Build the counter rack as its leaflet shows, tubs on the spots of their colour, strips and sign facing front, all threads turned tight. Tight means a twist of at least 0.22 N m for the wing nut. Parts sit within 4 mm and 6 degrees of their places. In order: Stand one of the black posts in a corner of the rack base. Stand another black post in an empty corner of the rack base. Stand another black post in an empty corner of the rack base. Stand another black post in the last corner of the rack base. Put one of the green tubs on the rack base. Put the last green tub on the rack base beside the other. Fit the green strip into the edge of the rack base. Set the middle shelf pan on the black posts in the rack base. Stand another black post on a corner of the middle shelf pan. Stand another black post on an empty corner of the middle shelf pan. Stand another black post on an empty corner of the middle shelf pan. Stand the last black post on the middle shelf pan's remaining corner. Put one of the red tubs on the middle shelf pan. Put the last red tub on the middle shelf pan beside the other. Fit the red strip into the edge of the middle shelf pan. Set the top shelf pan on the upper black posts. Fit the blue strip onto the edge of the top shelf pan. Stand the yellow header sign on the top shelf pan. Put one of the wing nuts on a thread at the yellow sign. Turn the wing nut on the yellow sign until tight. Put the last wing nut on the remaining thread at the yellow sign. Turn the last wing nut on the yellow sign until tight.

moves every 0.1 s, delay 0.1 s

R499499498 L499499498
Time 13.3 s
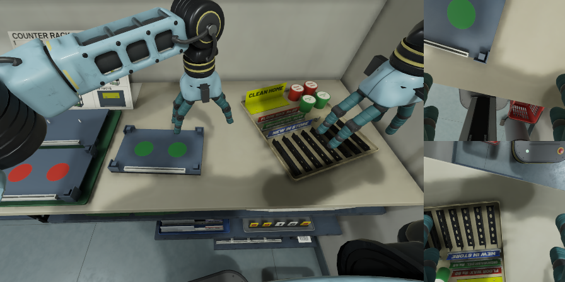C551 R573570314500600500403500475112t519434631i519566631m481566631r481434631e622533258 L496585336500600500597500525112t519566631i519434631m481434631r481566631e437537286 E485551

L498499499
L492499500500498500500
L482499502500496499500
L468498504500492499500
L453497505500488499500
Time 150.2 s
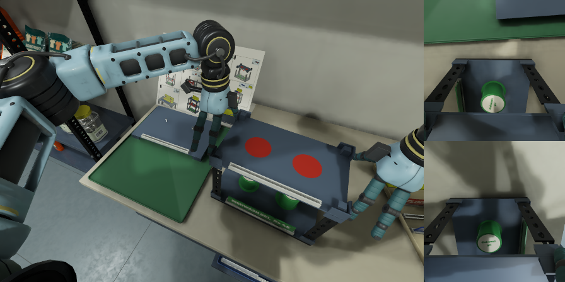C549 R581594297493600503453500412112t519408615i519592616m481569630r481416622e627543231 L506593341507600496547501588112t519592615i519408615m481423626r481577625e431544314 E512549

R493500501 L507500493
R494501500 L507502492
R494502500 L507503491
R494502500 L507503492
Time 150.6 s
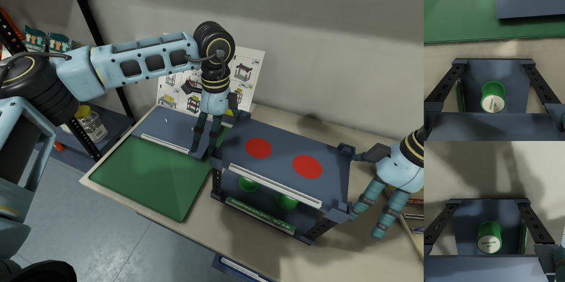C549 R581594297493600503453500412112t519408615i519592616m481569630r481416622e627543231 L506594340507600496547501588112t519592615i519408615m481423626r481577625e431545313 E512549

R494503501 L507504493
R493503501 L507504494
R493505502 L506505494
R493505502 L506505494
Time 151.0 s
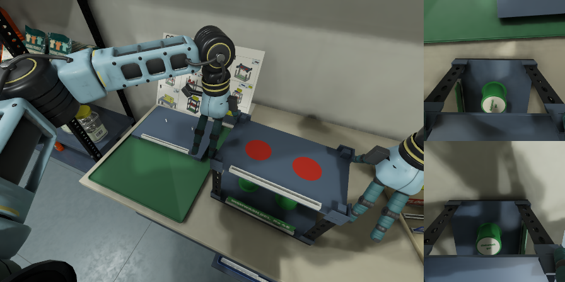C549 R581596296493600503454500411112t519408615i519592616m481570630r481416622e627543230 L506595340507600496547501588112t519592615i519408615m481423626r481577625e431545314 E512549

L506504494
hold
hold
hold
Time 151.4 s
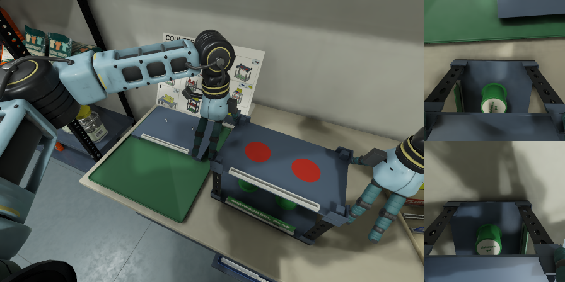C549 R581597296493600503454500411112t519408615i519592616m481570630r481416622e627544230 L506597340507600496547501588112t519591615i519408615m481423626r481577625e431546314 E512549

hold
R493501501 L506501495
R493503501 L506503495
R493505501 L506505494
R493505502 L506505494
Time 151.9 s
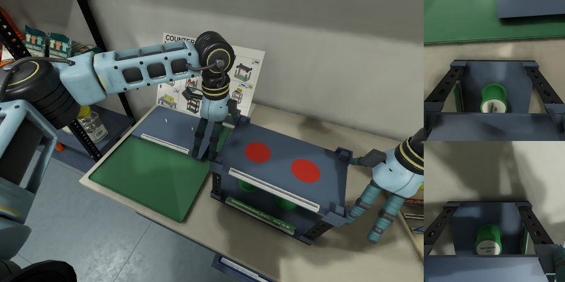C549 R581598296493600503454500411112t519408615i519592616m481570630r481416622e627544230 L506598340507600496547501588112t519591615i519408615m481423626r481577625e431546314 E512549

R493504502 L506504494
R493503502 L506503495
hold
R493500502
